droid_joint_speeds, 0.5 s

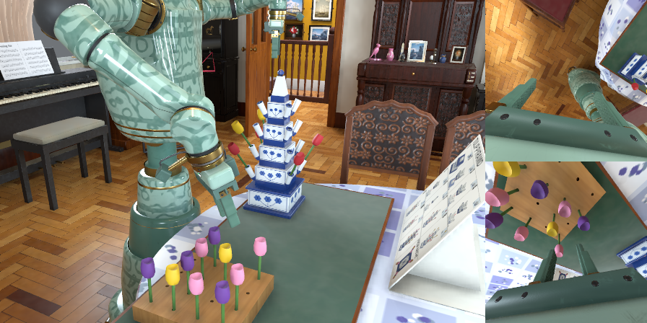R joints 59 94 -93 96 113 -43 -29, 332 -542 192, 27 16 -95, -54 84 -2, 39. L joints 98 76 -83 125 -125 122 -172, 346 340 422, 0 0 -100, 1 -100 0, 110. Torso joints 441. Base. Camera 469 -1248 568, -14 93 -34, 99 16 1

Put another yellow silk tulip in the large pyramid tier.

[-0.08, -0.13, -0.08, -0.34, 0.40, 0.12, -0.40, 0.64, 0.00, 0.00, 0.00, 0.00, 0.00, 0.00, 0.00, 0.00, 0.000, 0.000, 0.000, 0.000]
